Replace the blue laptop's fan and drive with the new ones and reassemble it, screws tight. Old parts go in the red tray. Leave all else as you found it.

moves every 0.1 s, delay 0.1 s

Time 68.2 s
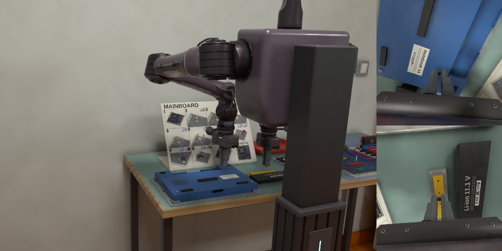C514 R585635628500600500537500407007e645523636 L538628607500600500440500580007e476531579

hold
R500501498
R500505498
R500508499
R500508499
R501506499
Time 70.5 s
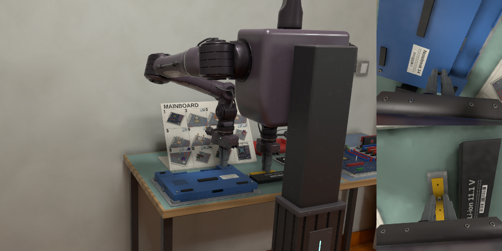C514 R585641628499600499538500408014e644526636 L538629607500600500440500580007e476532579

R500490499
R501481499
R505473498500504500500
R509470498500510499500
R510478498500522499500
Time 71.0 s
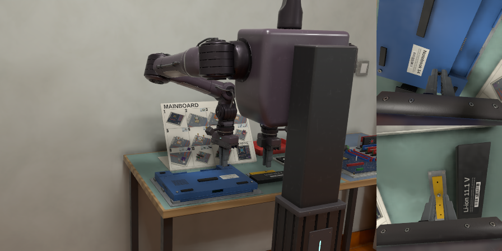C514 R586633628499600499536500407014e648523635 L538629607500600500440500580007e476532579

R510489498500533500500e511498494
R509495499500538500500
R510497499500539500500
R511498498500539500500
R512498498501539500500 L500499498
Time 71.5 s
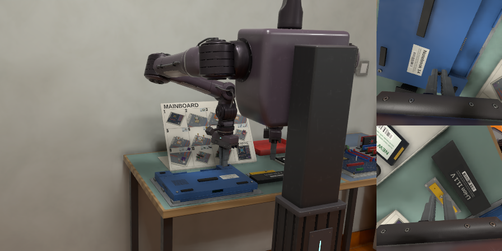C514 R592627628499600500469499405014e658522631 L538629607500600500440500580007e476532579

R513499497500539499500
R513499498500539500500e511500493
R513500498500539500500
R513499498500539500500 L500499500
R513499498500539499500 L507499502
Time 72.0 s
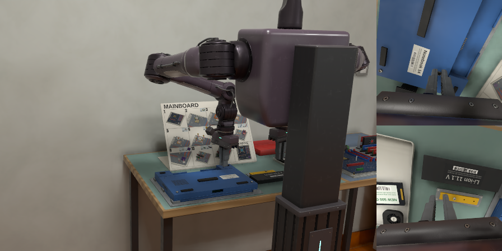C514 R599626627499600500416499445014e664523627 L538629606500600500440500580007e476532579

R514500498500539499500 L516500506
R513499498501539500500 L528500510
R514499498500539500500 L537499514
R514500498500539500500e510499491 L543499517e542501519
R513500498500539500500e509498491 L545499518e547494519
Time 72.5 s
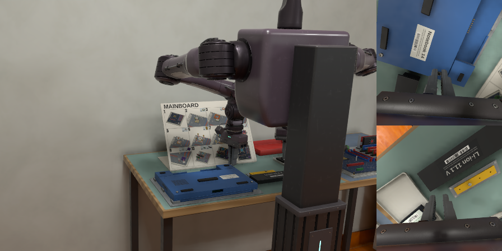C514 R607626627500600500402500518014e673525621 L549629612500600500440500580007e486533586

R513499498500539500500e510500490 L545499518e550492516
R513499497500539500500e510501490 L543500517e547497510
R512499497500539500500 L537504515e543502506
R512499497500539500500 L530509512e535508501
R513499498500539500500 L517512506e521514498
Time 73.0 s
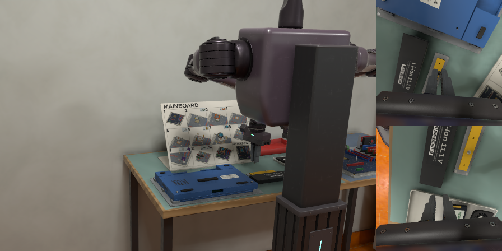C514 R614627627500600500441500581014e679524615 L573630623499600500440500580007e512532594

R513499498500538499500 L505513501
R511499498500537499500 L499508499
R510499498500534500500
R509499498500525500500
R506499499500516500500
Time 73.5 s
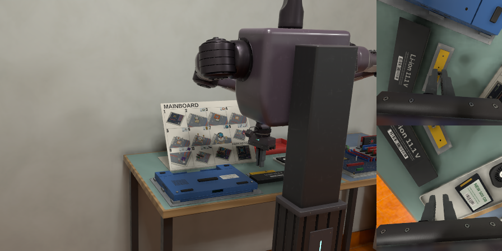C514 R621626627500600500508500600014e685524609 L578635625500600500440500580007e518536594

R502499499500508500500
hold
hold
hold
hold
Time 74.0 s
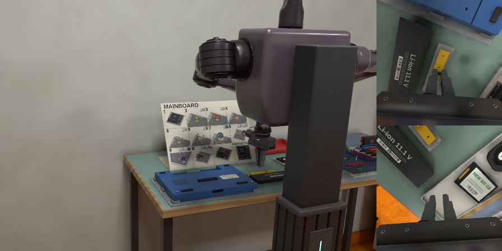C514 R623626627500600500523500597014e686524607 L578635625500600500440500580007e518536594

hold
hold
L499499498
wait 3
L500504499
L500508498
R500500499 L500508498
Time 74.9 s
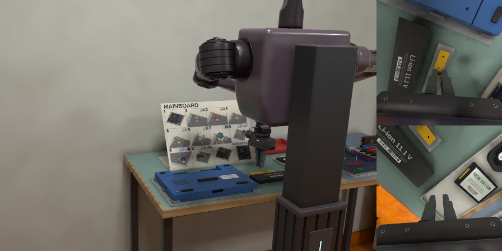C514 R623626627500600500523500597014e686524607 L578636625500600500440500580007e518537593

L500507499
L500506499
L500504498
L500503498
L499503499
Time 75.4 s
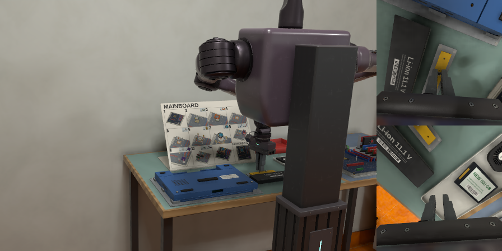C514 R623627627500600500523500597014e686524607 L578640625500600500440500580007e519539593

L499502499
hold
hold
L499500498
L499501498500500500510
L499501499500500500507
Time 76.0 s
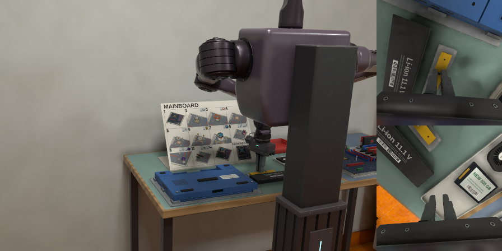C514 R623627627500600500523500597014e686524607 L578641625500600500440500580007e519540593

L500500499500499499500
hold
hold
hold
hold
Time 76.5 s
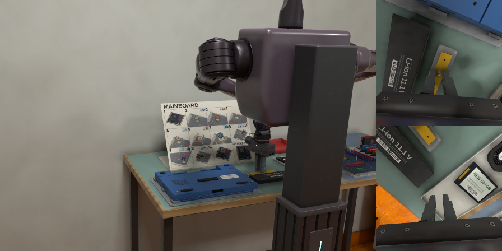C514 R623627627500600500523500597014e686524607 L578641625500600500439500579014e519540593

hold
L499497499
L499490499
R498499498 L497482497
R492499494 L490473492500501500500
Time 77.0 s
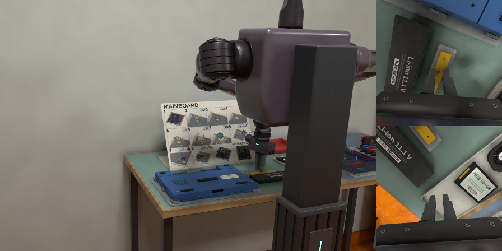C514 R623627627500600500523500597014e686524607 L578638625500600500439500579014e519539593

R483499488 L481469485500503501500
R472499480 L471478477500506500500
R463499473e475506529 L463490470500508500500e459490495
R458499471e466508535 L459497468500508500500e459492491
R457499470e459511535 L459500468500508500500
